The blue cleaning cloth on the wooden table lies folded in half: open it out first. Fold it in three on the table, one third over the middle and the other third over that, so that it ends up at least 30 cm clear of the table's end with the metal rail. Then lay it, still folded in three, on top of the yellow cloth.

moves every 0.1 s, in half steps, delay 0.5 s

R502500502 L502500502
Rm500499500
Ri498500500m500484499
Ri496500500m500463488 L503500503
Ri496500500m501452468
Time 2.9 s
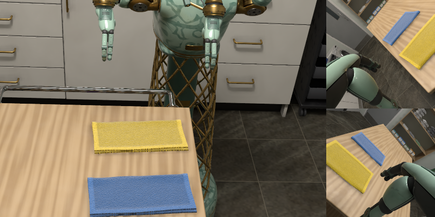C538 R473703580500600500505500400081t513490603i518589604m503590605e439684640 L544707584500600500495500600081t513510603i518411604m503411605e596650624

R503498503i497500500m502463463
Rm502482471
Rm501495487
Rm500498494
Rm500500496
R508504492499508496500 L502498502
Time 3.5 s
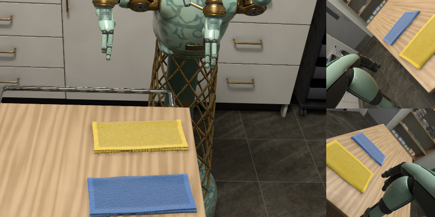C538 R473702580500600500505500400063t513490603i514589604m504541579e439684640 L544707584500600500495500600081t513510603i518411604m503411605e596650624

R519510471496520489500 L502494502
R524514456493528484500 L503492503
R527516453494530482500 L503492503
R527516453494530480500 L502490502
R528514451492532480500 L502490502
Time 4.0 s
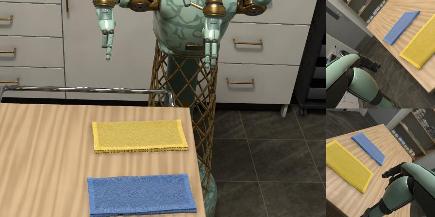C538 R473703579502600500503500400061t513489603i513589604m505536563e439683640 L544707584500600500495500600081t513510603i518411604m503411605e596650624

R527516453492532482500 L502490502
R527516453492532482500 L503490505
R527516453492532480500 L503490505
R529516453492532480500 L502492502
R527514455494530482500 L502492502
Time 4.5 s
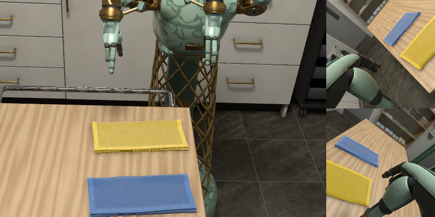C538 R480707565518598492474497404061t513489603i513589604m505537563e443678632 L544704584500600500495500600081t513510603i518411604m503411605e596649625

R523514460493528484500 L502492502
R518510475494518488500 L502494502
R508504492497508495500
hold
hold
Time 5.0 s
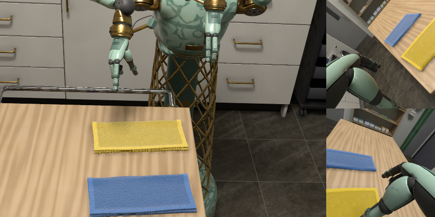C538 R488712550530593479446499416061t513489603i513589604m505537563e450674622 L544702584500600500495500600081t513510603i518411604m503411605e596649626

hold
hold
R503498503
L505500503
R503498505
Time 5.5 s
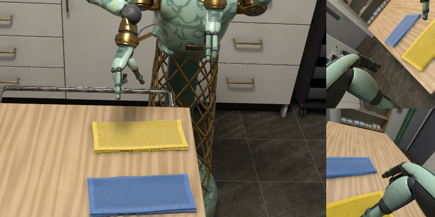C538 R490713546533591474438500421061t513489603i513589604m505537563e452673619 L544701584500600500495500600081t513510603i518411604m503411605e596649626

L505500505
hold
L502500502
Re501508494 L502502500
R502508502e501516494 L502510502e497512495
R502524502e501526496 L502522502e498524498
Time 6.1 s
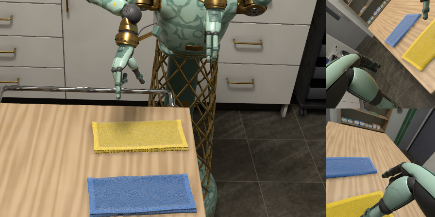C538 R490713546533591474438500421061t513489603i513589604m505537563e453673619 L544701584500600500495500600081t513510603i518411604m503411605e596649626

R503536503e503538497 L502536502e499538496
R503546503e501544496 L503548503e499544494
R502550502e501544496 L503550503e497544493
R501544504e501542496 L502542502e497542495
R501536504e503540497 L501538504e497542497
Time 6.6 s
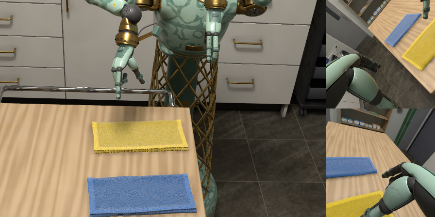C538 R490714546533591474438500421061t513489603i513589604m505537563e452676619 L544703584500600500495500600081t513510603i518411604m503411605e596651626

R503538503e503540497 L501540504e498542498
R503540503e503542497 L502540502e499542496
R502538502e503540497 L503540503e499542496
R502538502e503540497 L503538503e499542496
R502536502e503540497 L502536502e498542498
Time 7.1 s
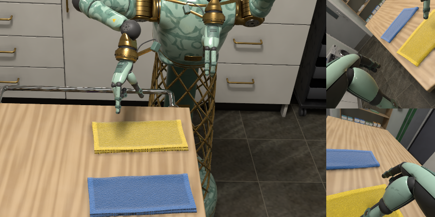C538 R490727547533591474438500421061t513489603i513589604m505537563e452688619 L544715584500600500495500600081t513510603i518411604m503411605e596662626

R502528502e502538498 L502528502e498542500
R502514502e502524498 L502516502e498528500
hold
hold
hold
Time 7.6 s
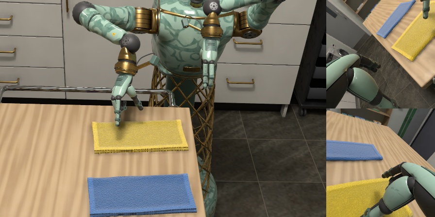C538 R490738547533591474438500421061t513489603i513589604m505537563e452699619 L544726584500600500495500600081t513510603i518411604m503411605e596674626

hold
R500516500
R499528496
R497530495
R498526498
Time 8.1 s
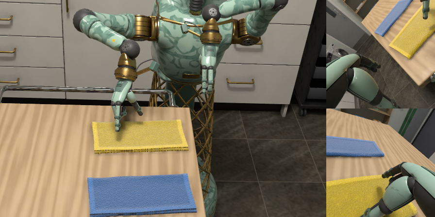C538 R490741547533591474438500421061t513489603i513589604m505537563e452702619 L544729584500600500495500600081t513510603i518411604m503411605e596677626

R500520500
R502516502
R502514502
R502514502500498500500
hold
